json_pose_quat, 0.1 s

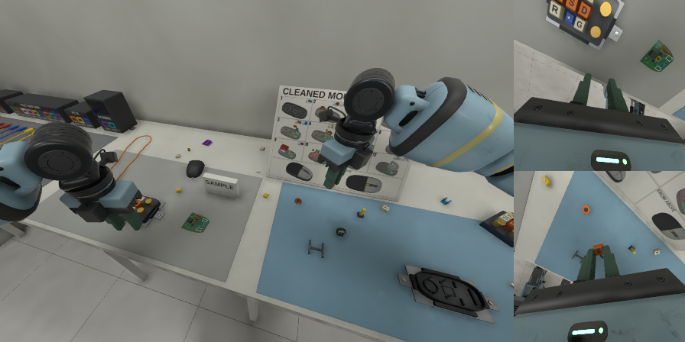R 524 -186 135, 0 2 -100, 57 -82 -1, 16. L 441 296 80, -1 0 -100, 0 -100 0, 30. Base. Head 0 43. Camera 215 -2 458, 73 0 -68, 0 -100 0
{"right": {"position": [0.524, -0.186, 0.135], "rotation": [0.008, -0.954, -0.299, -0.003], "gripper": 0.016}, "left": {"position": [0.441, 0.296, 0.080], "rotation": [0.001, 1.000, 0.000, -0.005], "gripper": 0.030}, "base": [0.000, 0.000, 0.000], "head": [-0.002, 0.751]}

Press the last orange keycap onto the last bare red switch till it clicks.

{"right": {"position": [0.524, -0.185, 0.135], "rotation": [0.007, -0.954, -0.299, -0.002], "gripper": 0.014}, "left": {"position": [0.441, 0.297, 0.080], "rotation": [0.002, 1.000, 0.000, -0.006]}, "base": [0.011, 0.020, 0.087], "head": [-0.001, 0.750]}
